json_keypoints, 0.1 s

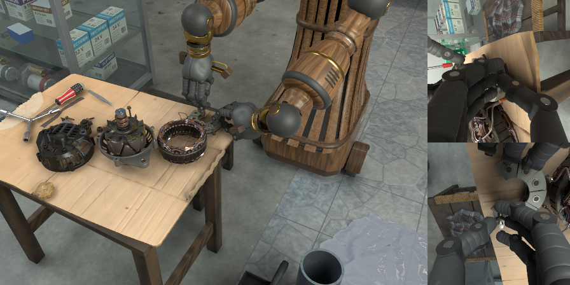R 490 -195 556, 0 0 -100, 100 -3 0, 8, tips 0 -12 145, 23 4 145, 0 14 147, -23 2 145. L 513 -111 526, -30 -79 -54, 20 50 -84, 0, tips 0 7 144, 23 -3 145, 0 -7 147, -23 -7 147. Camera 1271 288 1242, -64 -37 -68, -48 88 -2
{"right": {"points": [490.1, -194.8, 676.0, 475.8, -194.6, 556.1, 503.9, -195.4, 556.0], "thumb": [0.0, -11.6, 144.6], "index": [23.0, 4.0, 144.9], "middle": [0.0, 14.2, 146.8], "ring": [-23.0, 2.2, 145.1]}, "left": {"points": [548.6, -17.0, 590.9, 515.2, -106.2, 517.3, 511.1, -116.3, 534.1], "thumb": [0.0, 6.6, 143.7], "index": [23.0, -3.1, 145.5], "middle": [0.0, -7.4, 147.0], "ring": [-23.0, -7.5, 146.8]}}

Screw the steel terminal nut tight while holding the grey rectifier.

{"right": {"points": [490.9, -194.0, 675.6, 481.6, -189.8, 555.6, 499.5, -198.5, 555.6], "thumb": [0.0, -5.6, 141.8], "index": [23.0, 3.9, 144.9], "middle": [0.0, 6.8, 144.1], "ring": [-23.0, 1.9, 144.9]}, "left": {"points": [548.1, -17.2, 589.7, 514.6, -106.3, 516.0, 510.5, -116.4, 532.7], "thumb": [0.0, 4.3, 142.2], "index": [23.0, -3.2, 144.7], "middle": [0.0, -4.3, 146.2], "ring": [-23.0, -2.9, 145.1]}}
